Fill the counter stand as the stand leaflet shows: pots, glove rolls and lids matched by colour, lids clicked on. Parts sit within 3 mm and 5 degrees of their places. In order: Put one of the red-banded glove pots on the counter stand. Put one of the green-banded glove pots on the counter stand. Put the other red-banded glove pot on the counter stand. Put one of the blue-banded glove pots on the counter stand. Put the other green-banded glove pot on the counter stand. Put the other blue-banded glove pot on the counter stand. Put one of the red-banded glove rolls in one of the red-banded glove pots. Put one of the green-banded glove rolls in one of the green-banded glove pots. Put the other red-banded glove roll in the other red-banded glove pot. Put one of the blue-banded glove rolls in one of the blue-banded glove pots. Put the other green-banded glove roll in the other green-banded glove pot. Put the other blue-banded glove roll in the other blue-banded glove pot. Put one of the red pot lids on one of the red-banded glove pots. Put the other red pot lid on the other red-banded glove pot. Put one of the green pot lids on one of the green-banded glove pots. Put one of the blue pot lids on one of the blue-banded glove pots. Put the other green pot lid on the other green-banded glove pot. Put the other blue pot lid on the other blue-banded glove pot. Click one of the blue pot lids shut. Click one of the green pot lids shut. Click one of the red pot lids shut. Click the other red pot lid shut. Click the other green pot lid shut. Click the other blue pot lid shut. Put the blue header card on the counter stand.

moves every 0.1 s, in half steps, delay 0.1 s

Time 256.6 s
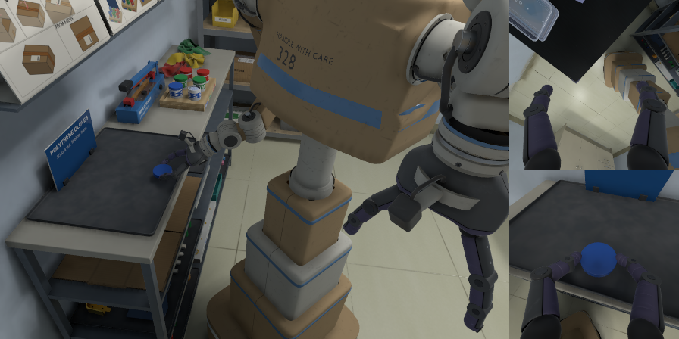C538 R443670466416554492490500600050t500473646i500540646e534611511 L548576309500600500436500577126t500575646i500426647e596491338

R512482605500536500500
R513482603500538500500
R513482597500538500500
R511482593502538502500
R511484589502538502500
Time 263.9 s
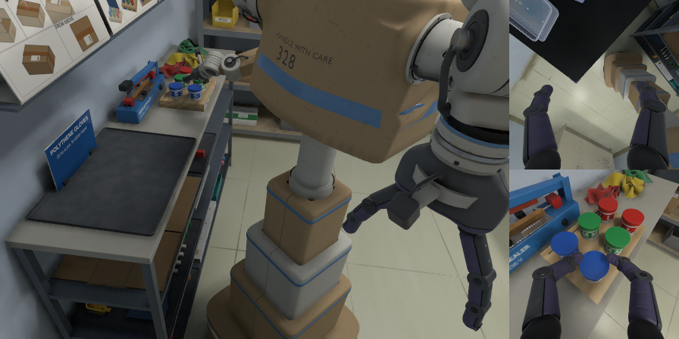C538 R449651585459560569586500551030t500477646i500524646e536597535 L548576309500600500436500577126t500575646i500426647e596491337

R502498502490500495500t500505500i500495500e502504492
R502498502490500493500t500501500
R502500502490500493500t500507498i500493497e499512488
R500498502490498495500t500501500i500499500
R500498502492498496500t500507497i500490496e493516486
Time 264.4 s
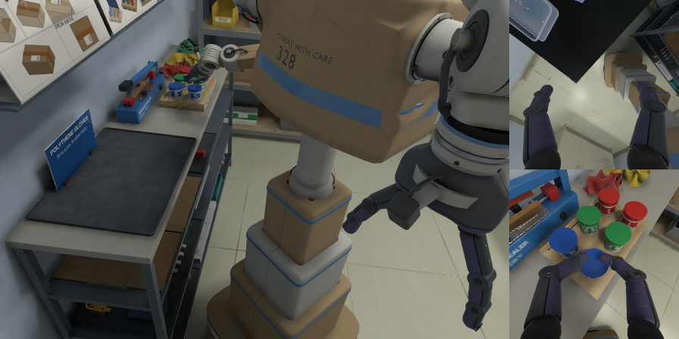C538 R449652585462568563586500551013t500485645i500515645e536598533 L548576309500600500436500577126t500575646i500426647e596491337

R500498500492500496500t500512495i500483493
R502498502490502495500t500502500i500498500e483520483
R500498502490500495500t500494503i500507504
R500500502490500493500e475524483
R500498502490500493500
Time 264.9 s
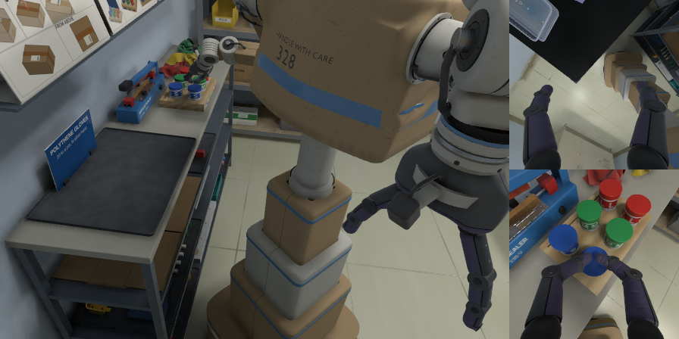C538 R449652585465574557586500551007t500487645i500511645e533603529 L548576309500600500436500577126t500575646i500426647e596491337

hold
Ri500501500
hold
hold
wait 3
R502510502e500506492
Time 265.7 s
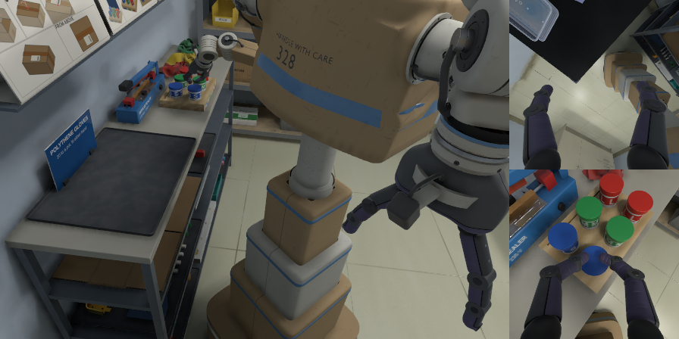C538 R449652586467577555586500551014t500484646i500515647e529606527 L548576309500600500436500577126t500575646i500426647e596491337

R504520502e501508488
R502522502e501506490
R502520502e500504492
R502520500
R504526500
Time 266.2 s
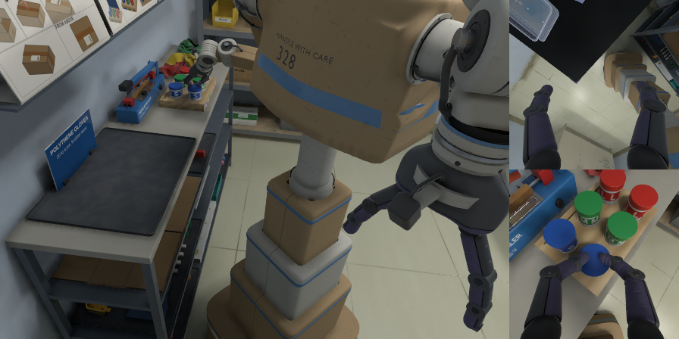C538 R449656586466576555586501551014t500485646i500515646e529607525 L548576309500600500436500577126t500575646i500426647e596491337

R504526502
hold
Rt500502499i500497499
Rt500505498i500492497
R504524500t500509497i500486495
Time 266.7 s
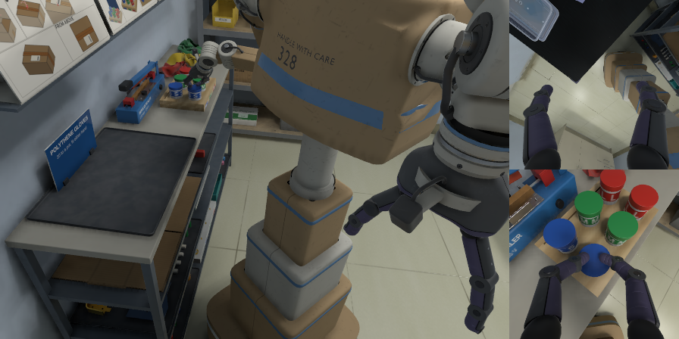C538 R449656586466576556586501551014t500485645i500516645e529607525 L549576309500600500436500577126t500575646i500426647e596490338

R504526500t500514495i500479492
R508526502t500517492i500476488
Rt500494504i500510505
Rt500492505
R514524505t500491505i500512505
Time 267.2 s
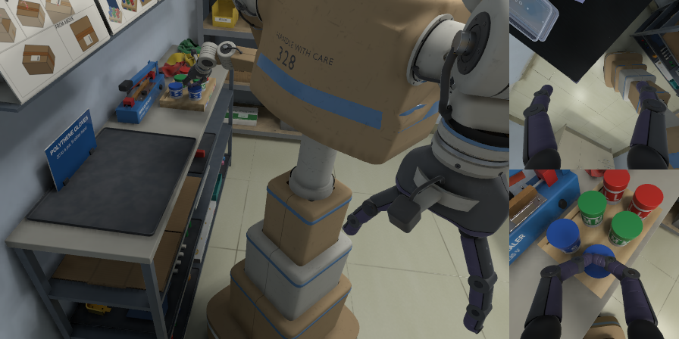C538 R448657585465575555586502552002t500489644i500507644e529607525 L549576309500600500436500577126t500575646i500426647e596490338

Rt500491504i500509503
Rt500492504i500509503
R498502504500500500500t500491504i500509503
Ri500510504
Rt500492503i500509503
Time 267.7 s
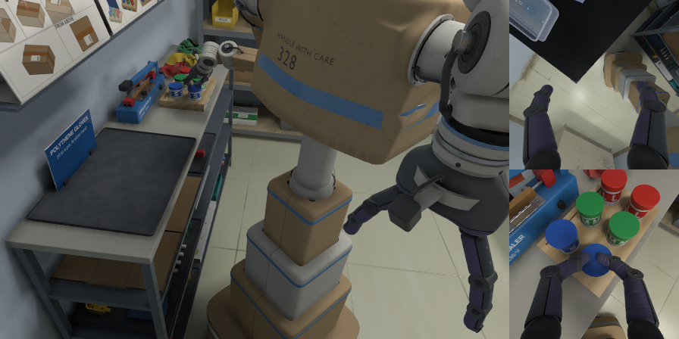C538 R448656586464575556586503552013t500483647i500512645e529607525 L548576309500600500436500577126t500575646i500426647e596491338

Ri500509503
Ri500509503
Rt500497501
R502500504i500507502
R502490504t500498501i500506502e494506494
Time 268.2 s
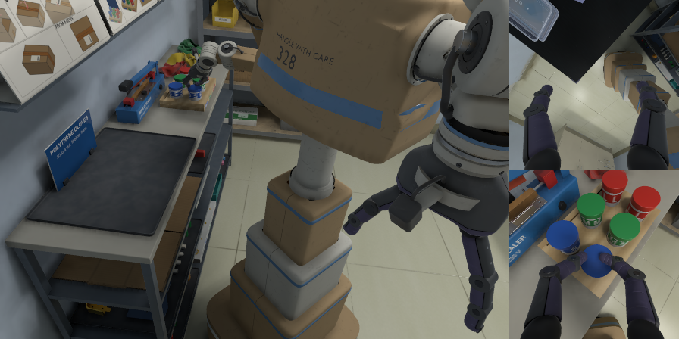C538 R448656586464575556586502552020t500481648i500518647e529607525 L548576309500600500436500577126t500575646i500426647e596491337

R500482504t500499500i500504501e491510487
R500476502t500504498i500497499e489512485
R506482500498500498500t500505498i500494498
R510494501498502494500
R508500502498502494500
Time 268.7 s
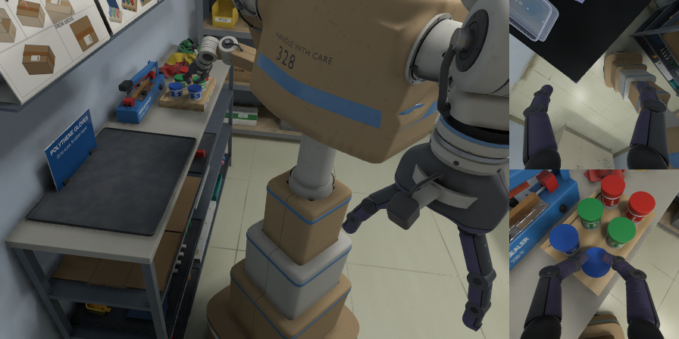C538 R448652586466576555586501551018t500483647i500518647e527610522 L548576309500600500436500577126t500575646i500426647e596491338

hold
R502500502500500498500i500499500
hold
R502498500
hold
hold
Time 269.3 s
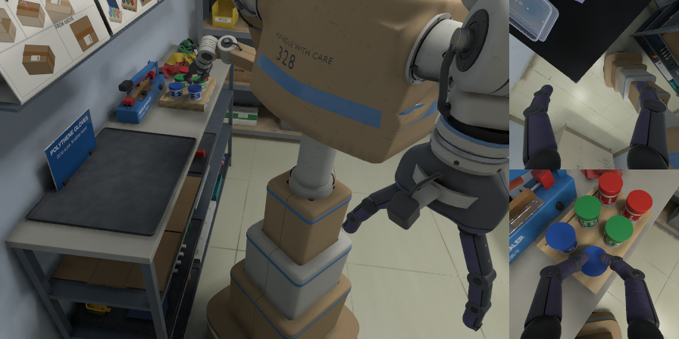C538 R449653586468577555586499551014t500484646i500515647e526610522 L548576309500600500436500577126t500575646i500426647e596491338

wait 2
R500506500500500502500
R500514500500500504500
R502518500
R502520500
R502520502
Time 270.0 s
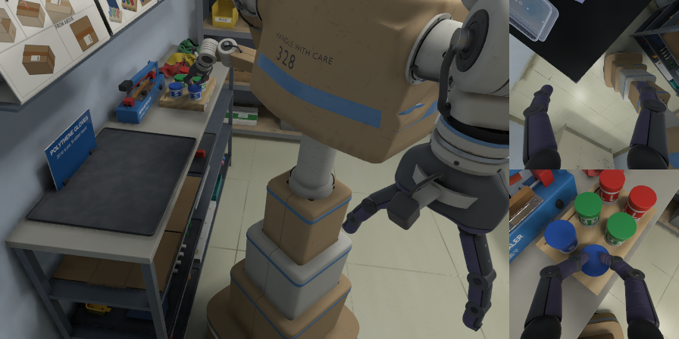C538 R449656586467577555586501551014t500484646i500515647e527609522 L548576309500600500436500577126t500575646i500426647e596491338

R504524500
hold
R502524502
hold
hold
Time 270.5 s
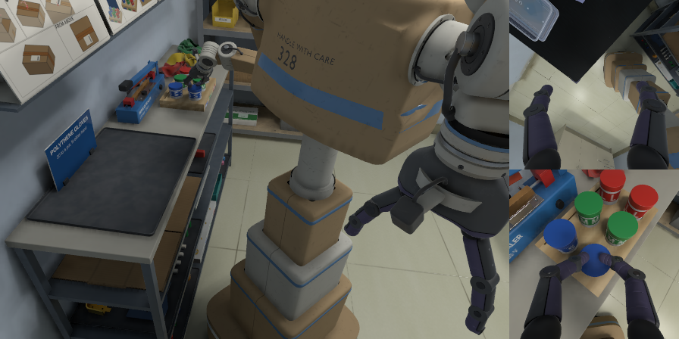C538 R449656586466575556586501551014t500485646i500515646e528609523 L549576309500600501436500577126t500575646i500426647e596491338

R504526502
R504528502i500499501
hold
L500496506
hold
Ri500499502
R502526502t500498501i500501502
R504512502
R502496500i500502502
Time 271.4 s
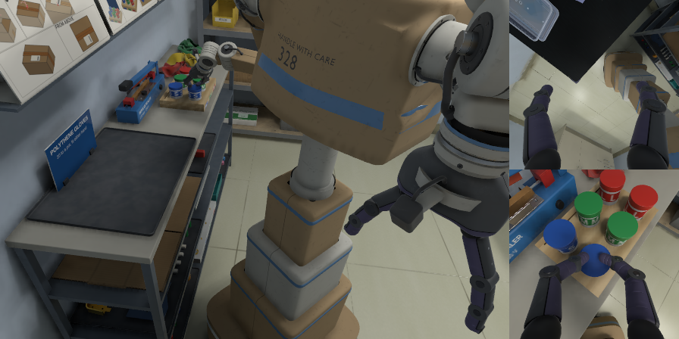C538 R449656586466575556586501551014t500484646i500515646e528609523 L549576309500600500436500577126t500575646i500426647e596490338

R502484502i500503502e498500500
R502474508t500501500i500501501
R508474540i500499499
R510484577500502500500
R511496593
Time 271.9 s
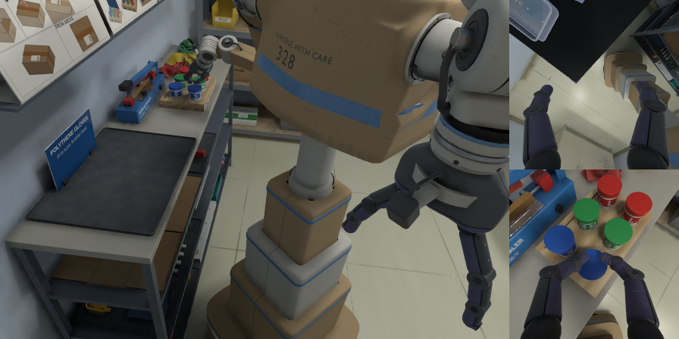C538 R450652592467577555586500551015t500484646i500516647e524609526 L548576309500600500436500577126t500575646i500426647e596491338

R509506591
R507512554
R505516518e501492512
R504518500e506496502
R502518498e502500498
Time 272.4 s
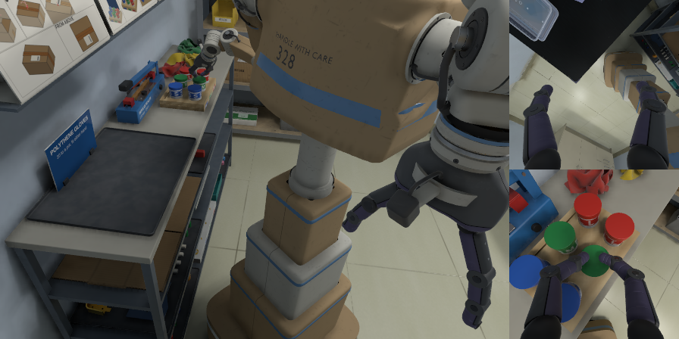C538 R451655607467577555586501550014t500484646i500515647e520606532 L548576310500600500436500577126t500575646i500426647e596491337

R502522498e500502498
R504528498
R504528500
hold
hold
